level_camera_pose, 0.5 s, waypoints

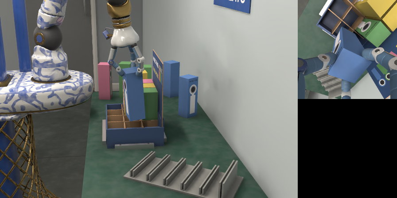R -60 297 1229, 15 98 10, 95 -18 26, 55, tips 0 -30 145, 34 16 146, -35 17 146. Base. Camera 569, 0 31 95, 100 0 0
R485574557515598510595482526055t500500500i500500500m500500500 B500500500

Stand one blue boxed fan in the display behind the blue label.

R494578557519597513598480509040t500502499i487498497m512497497 B500501500
